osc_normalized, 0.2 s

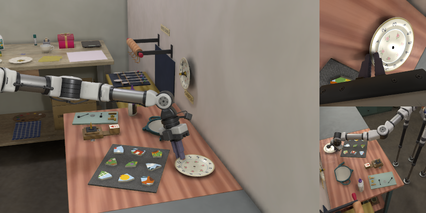R 942 -64 21, 20 -33 -92, 50 -77 39, 9. Base. Camera 549 -1207 744, 24 89 -39, 97 -26 1

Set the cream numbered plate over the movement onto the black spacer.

[0.003, 0.000, 0.013, -0.052, -0.034, 0.000, 1.00, 0.000, 0.000, 0.000]
